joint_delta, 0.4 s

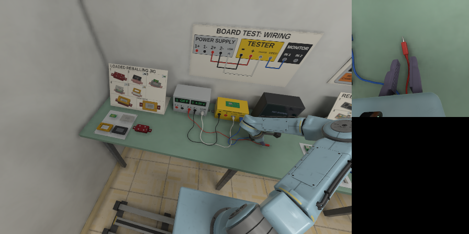R joints 48 72 54 110 -137 105 -58, 524 -215 33, -3 -66 -75, -100 5 0, 21. Torso joints 525. Base. Camera 16 200 749, 64 13 -76, 20 -98 0

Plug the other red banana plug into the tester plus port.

R522510485494471473485497 B500500500
